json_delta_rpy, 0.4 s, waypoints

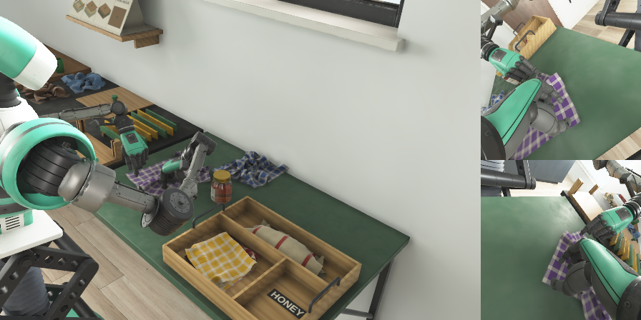R 479 -59 29, 1 0 -100, -44 90 -1, 21, tips 15 22 124, 15 72 126, 7 43 74, -10 40 66, -21 39 59. L 448 133 30, 0 0 -100, 15 99 0, 20, tips 15 -22 124, 15 -72 126, 6 -43 74, -10 -40 66, -22 -39 59. Base. Camera -244 -1034 888, 62 58 -52, 70 -71 5

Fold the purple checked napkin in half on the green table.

{"right": {"position": {"x": -4.2, "y": 4.3, "z": -10.0}, "rotation": {"roll": -0.1, "pitch": 0.0, "yaw": -0.4}, "thumb": {"thumb_x": -0.2, "thumb_y": -0.8, "thumb_z": 0.2}, "index": {"index_x": -0.1, "index_y": -0.4, "index_z": 0.0}, "middle": {"middle_x": -0.1, "middle_y": 0.1, "middle_z": -0.2}, "ring": {"ring_x": 0.0, "ring_y": 0.0, "ring_z": -0.3}, "little": {"little_x": 0.0, "little_y": 0.3, "little_z": -0.9}}, "left": {"position": {"x": -2.8, "y": -2.8, "z": -10.0}, "rotation": {"roll": 0.0, "pitch": 0.0, "yaw": 0.1}, "grip": 0.22, "thumb": {"thumb_x": 0.3, "thumb_y": 0.7, "thumb_z": 0.2}, "index": {"index_x": -0.1, "index_y": 0.5, "index_z": 0.0}, "middle": {"middle_x": -0.1, "middle_y": 0.3, "middle_z": 0.0}, "ring": {"ring_x": -0.1, "ring_y": 0.1, "ring_z": -0.5}, "little": {"little_x": 0.3, "little_y": 0.0, "little_z": 0.1}}, "base": {"forward": -0.1, "left": 0.1, "turn_left": 0.0}}
